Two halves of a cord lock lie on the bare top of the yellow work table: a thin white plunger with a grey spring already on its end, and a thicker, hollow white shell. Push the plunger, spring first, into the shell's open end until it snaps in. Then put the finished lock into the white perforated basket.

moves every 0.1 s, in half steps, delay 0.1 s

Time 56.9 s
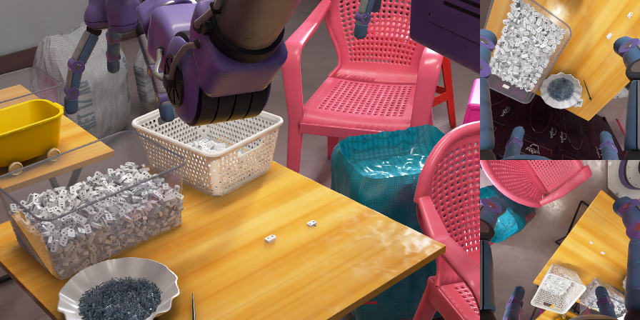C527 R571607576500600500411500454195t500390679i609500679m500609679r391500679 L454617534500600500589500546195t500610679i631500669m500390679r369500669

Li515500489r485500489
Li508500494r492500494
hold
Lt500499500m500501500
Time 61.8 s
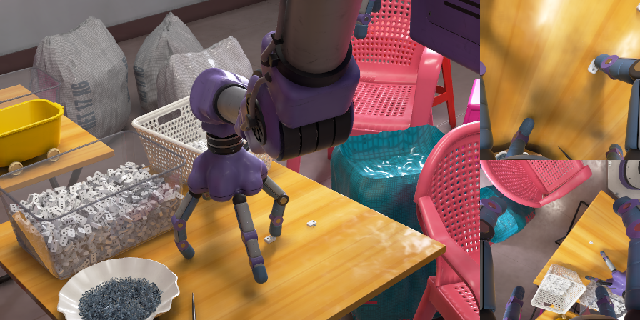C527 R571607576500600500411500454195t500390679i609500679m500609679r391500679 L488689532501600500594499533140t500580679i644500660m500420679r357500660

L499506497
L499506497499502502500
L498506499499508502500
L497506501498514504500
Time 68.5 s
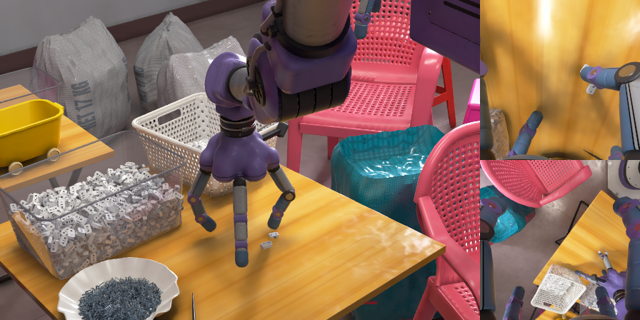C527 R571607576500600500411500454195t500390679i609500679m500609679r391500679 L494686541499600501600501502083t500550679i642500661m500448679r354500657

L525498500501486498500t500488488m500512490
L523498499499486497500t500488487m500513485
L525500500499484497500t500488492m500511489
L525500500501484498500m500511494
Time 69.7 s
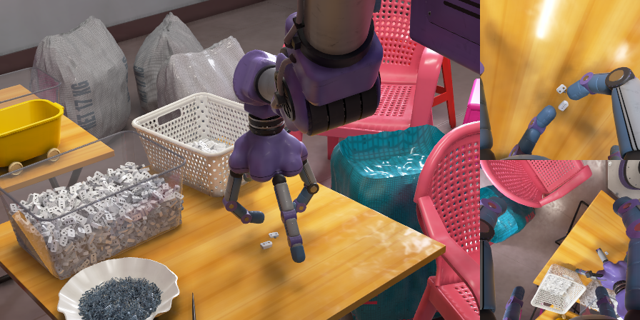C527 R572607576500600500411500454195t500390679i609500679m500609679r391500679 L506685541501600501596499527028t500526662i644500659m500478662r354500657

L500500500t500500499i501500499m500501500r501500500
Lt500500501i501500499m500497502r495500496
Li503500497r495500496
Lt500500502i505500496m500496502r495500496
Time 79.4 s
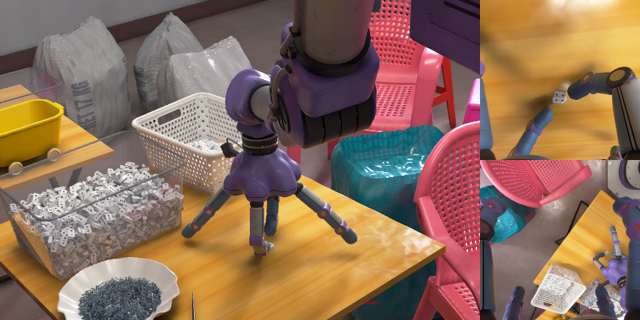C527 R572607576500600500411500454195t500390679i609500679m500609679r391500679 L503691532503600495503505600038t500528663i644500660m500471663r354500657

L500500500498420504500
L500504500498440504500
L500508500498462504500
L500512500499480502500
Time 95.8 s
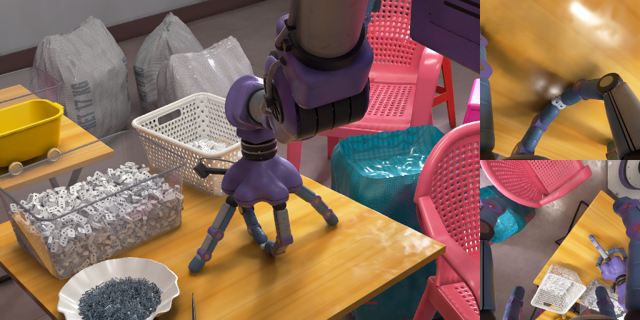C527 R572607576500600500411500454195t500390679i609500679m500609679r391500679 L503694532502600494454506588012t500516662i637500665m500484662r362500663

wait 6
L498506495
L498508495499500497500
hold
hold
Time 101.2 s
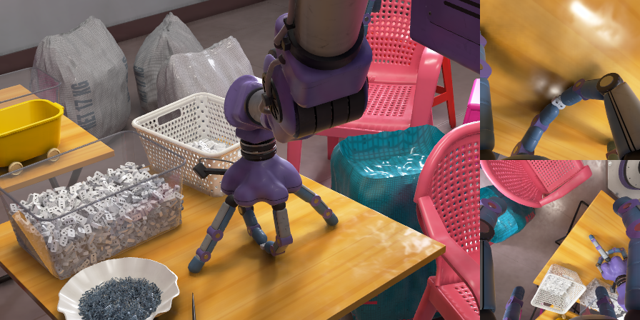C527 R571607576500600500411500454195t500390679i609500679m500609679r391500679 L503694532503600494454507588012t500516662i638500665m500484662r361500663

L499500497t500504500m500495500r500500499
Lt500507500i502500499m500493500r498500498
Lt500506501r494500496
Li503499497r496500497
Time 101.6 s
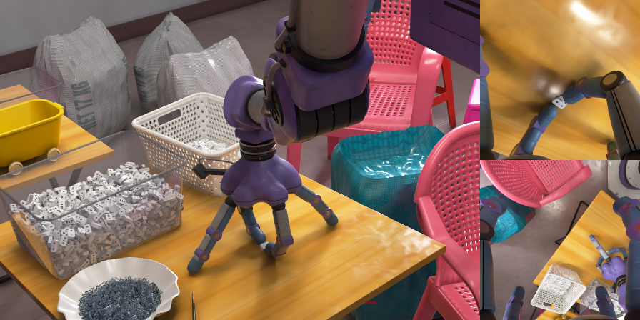C527 R571607576500600500411500454195t500390679i609500679m500609679r391500679 L503694531503600494454507588024t500522662i639501664m500478662r359500661

Li506499495r496500497
Lt500501501i507500493r497500498
Li505500495
Lt500497501m500505500r499500499
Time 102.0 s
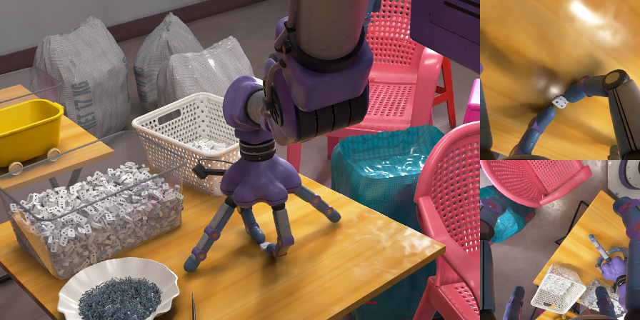C527 R572607576500600500411500454195t500390679i609500679m500609679r391500679 L502694531503600494454507588026t500522662i643500660m500477663r354500658

Lt500496501
L501502503i504500496
Lt500495500m500505500
Lt500496500m500505500
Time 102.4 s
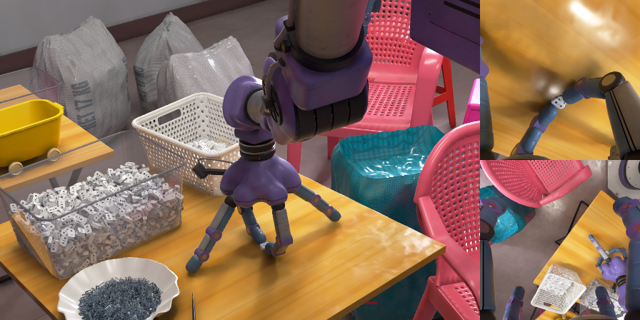C527 R572607576500600500411500454195t500390679i609500679m500609679r391500679 L502694532503600495454506588016t500517662i641500662m500482663r355500658

L501500498t500496500m500505500
Lt500500499i505500496m500503497r500500501
Lt500498498i503500497m500504496r504500503
Lt500496498i502500499m500506496r506500505
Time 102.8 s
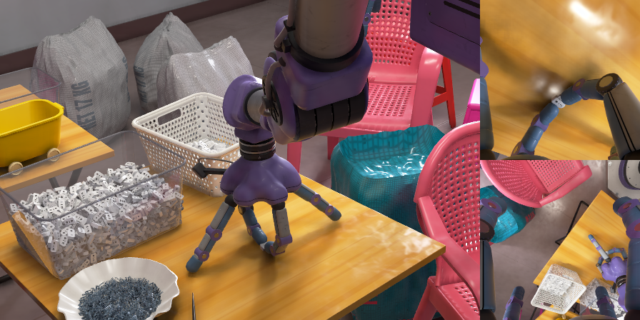C527 R571607576500600500411500454195t500390679i609500679m500609679r391500679 L503694532504600494454507588013t500516662i642500661m500484662r354500658

Lr504500503
Li500500499r499500499
Lt500495497i498500501m500506497r496500497
L501504498t500495496i494500504m500507496r497500497
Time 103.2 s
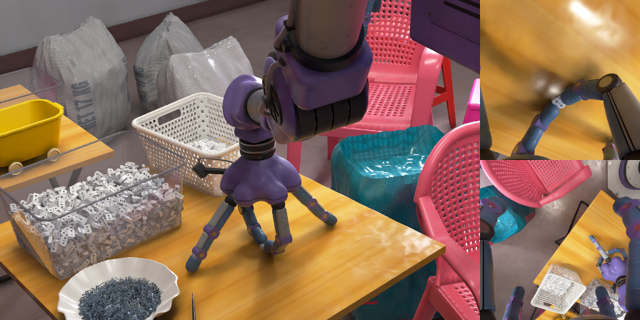C527 R571607576500600500411500454195t500390679i609500679m500609679r391500679 L503693532504600494454507588012t500515663i641500662m500484662r363500665

Li495500504m500508496r498500498
Lt500494496i495500504m500509495
L501506498t500494495i495500504m500509494r505500503
Lt500493495i495500504m500510493r506500505
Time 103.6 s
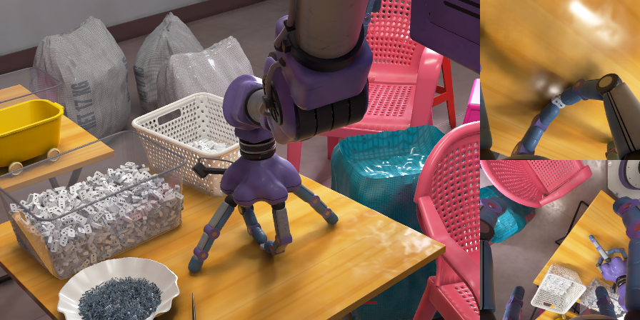C527 R572606576500600500411500454195t500390679i609500679m500609679r391500679 L502694532503600494454506588012t500515663i637500665m500484663r362500664

L501506498500500500500i494500504m500511493r507500505
Lt500492494i494500504m500512492r506500504
Lr503500502
L501508498t500491493i493500505m500513491r505500503
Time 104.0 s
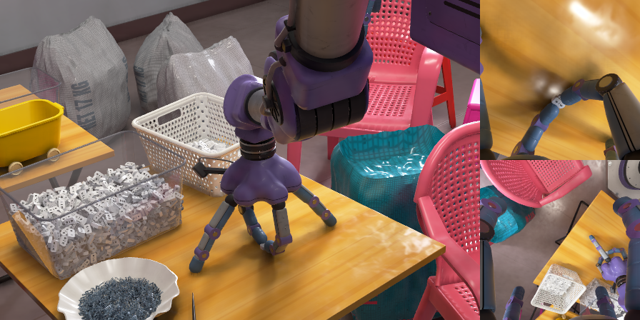C527 R572606576500600500411500454195t500390679i609500679m500609679r391500679 L502694532503600495454506588011t500515663i635500666m500484663r365500666

Li492500505m500514490r507500504
Lt500490493m500515490
Lt500490492m500515489r508501505
Lt500489492i492500505m500516489
Lt500489491m500517488
Lt500488491m500518487r508501505
Lt500488490i492501505m500518486
Lm500519486
Lt500487489m500520485
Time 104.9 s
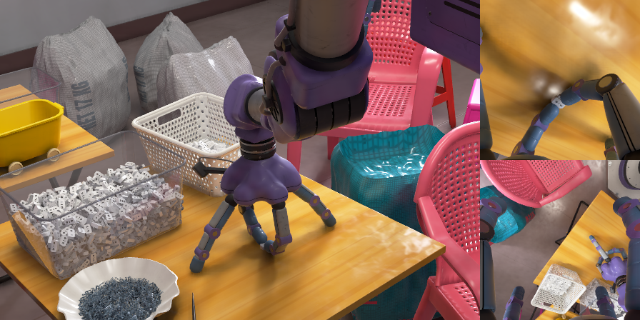C527 R572606576500600500411500454195t500390679i609500679m500609679r391500679 L503694532503600495454506588011t500515663i634499666m500484663r366499667

Lm500520484r508501505
Lt500486489m500521484
L500510496t500486488m500522483
hold
Lt500486488m500520484
Lm500519485
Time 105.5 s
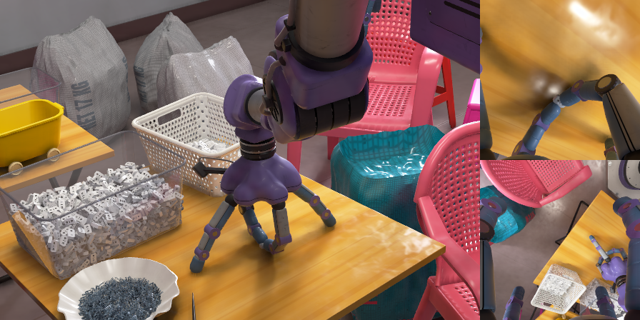C527 R572606576500600500411500454195t500390679i609500679m500609679r391500679 L503694532503600495454506588007t500513662i635499666m500487662r366499667

hold
Lt500486488
hold
hold
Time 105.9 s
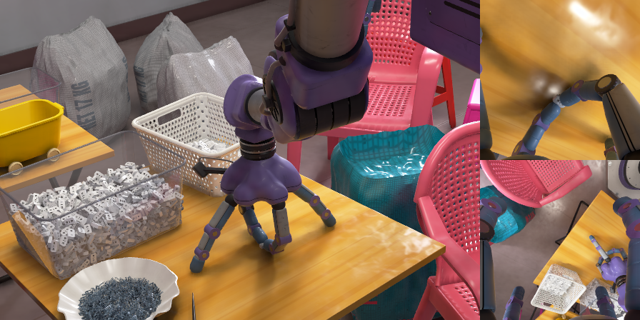C527 R572606576500600500411500454195t500390679i609500679m500609679r391500679 L503694532503600495454506588007t500513662i635499666m500487662r366499667

hold
L500500496500500500500t500487490m500517487
L500490496t500489491m500515489
L499486502501496498500t500490492i492500505m500513491r508500505
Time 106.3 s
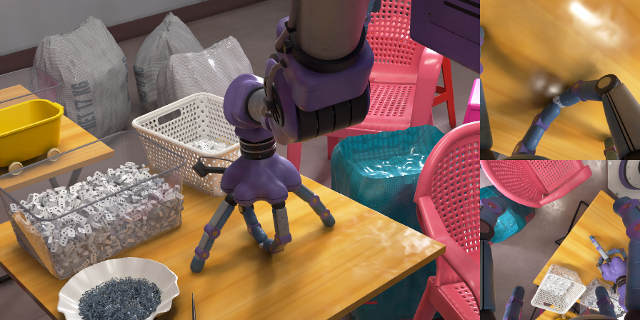C527 R571607576500600500411500454195t500390679i609500679m500609679r391500679 L502692532503600495454506588007t500513662i630500669m500486662r371500670

L496484511504492497500t500491493i492500505m500511492r508500505
L492476523506484497500t500492493i491500505m500510493r509500504
L491466534509476496500i491500504r509500504
L488456543512470495500t500493494i493500503m500509494r507500503
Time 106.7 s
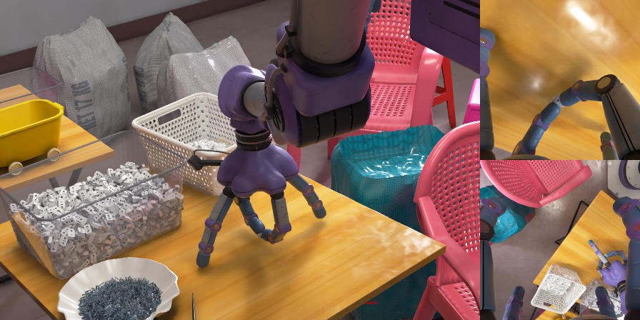C527 R572607576500600500411500454195t500390679i609500679m500609679r391500679 L501687536506600500444503583007t500513662i620500675m500486662r381500675

L485452549515468494500i495500502
L484450550516466495500m500508494
L485452551517466494500
L486452554517466494500
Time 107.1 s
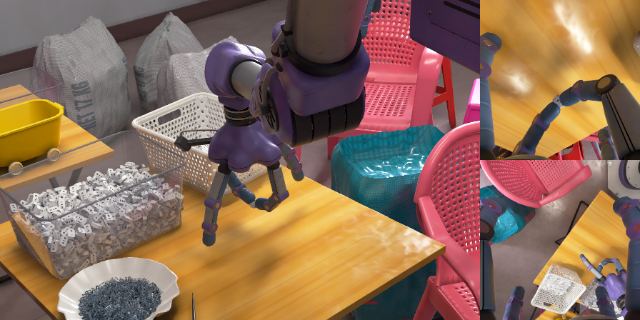C527 R572607576500600500411500454195t500390679i609500679m500609679r391500679 L498677548508599513425498566007t500513662i616500677m500486662r384500677

L484454553516466493500m500508495
L487456552516466493500
L488458551517466494500
L489462549517466494500
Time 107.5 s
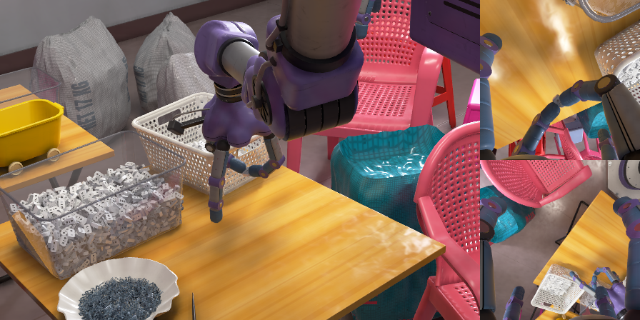C527 R572607576500600500411500454195t500390679i609500679m500609679r391500679 L495667560508596526410495544007t500513662i615500677m500486662r385500677

L489464549516464493500
L491468550516464493500
L492474548516466493500
L493480546514466492500
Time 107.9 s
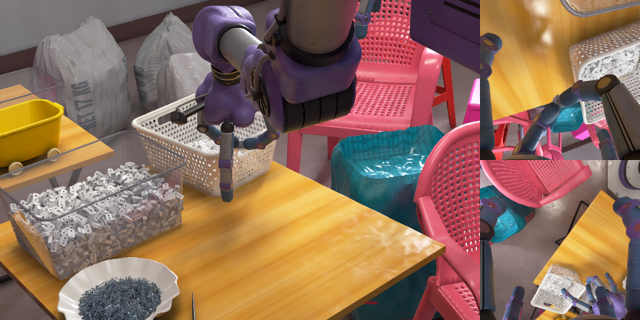C527 R572607576500600500411500454195t500390679i609500679m500609679r391500679 L493660571505592539402497518007t500513662i615500677m500486663r385500677

L493486546514466492500
L492492548516466493500
L492500544515464494500
L492506544516464493500
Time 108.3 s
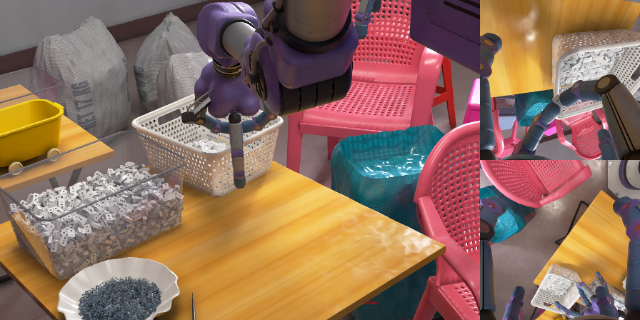C527 R571607576500600500411500454195t500390679i609500679m500609679r391500679 L491658581499588548400503492007t500513662i615500677m500486663r385500677

L493514542516466493500
L492522539517468494500
L495528534518468492500
L497530526518472492500
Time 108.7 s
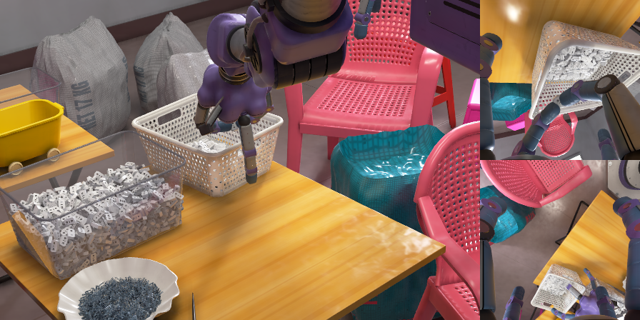C527 R572607576500600500411500454195t500390679i609500679m500609679r391500679 L489662590491582557406512468007t500513662i615500677m500486663r385500677

L499526518516478491500
L502520508513484493500
L501512503509490496500
L502506501
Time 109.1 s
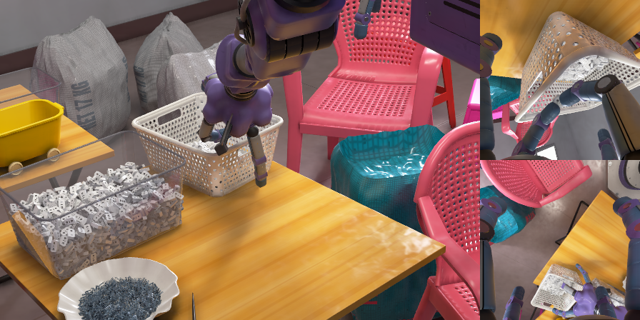C527 R571607576500600500411500454195t500390679i609500679m500609679r391500679 L489666593487576563412520458007t500513662i615500677m500486663r385500677

hold
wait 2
Lt500497497m500504497
Lt500499500m500501500
Lt500502500m500498500
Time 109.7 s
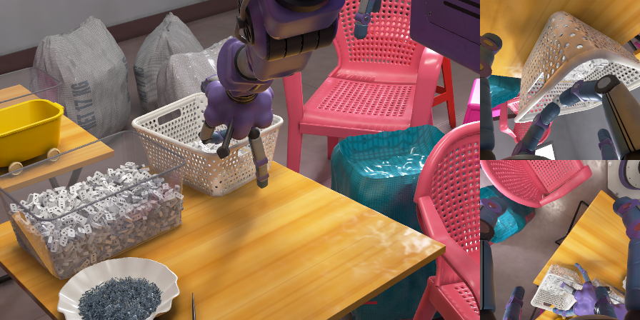C527 R571607576500600500411500454195t500390679i609500679m500609679r391500679 L489666593487576564412521458008t500513662i615500677m500486663r385500677

Lt500504500m500496500
Lt500508499i509500496m500492499r491500496
Lt500509499i516500491m500491499r484500491
Lt500505500i517500491m500495500r483500491
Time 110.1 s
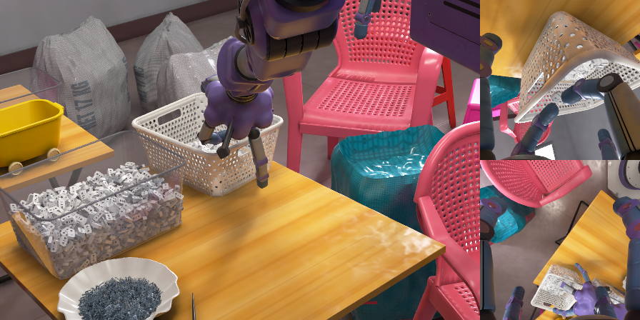C527 R571607576500600500411500454195t500390679i609500679m500609679r391500679 L489666593487576563412521458019t500519663i619500675m500481662r381500675

Li516500490r484500490
Li513500491r487500491
Li512500491r488500491
Li509500493r491500493
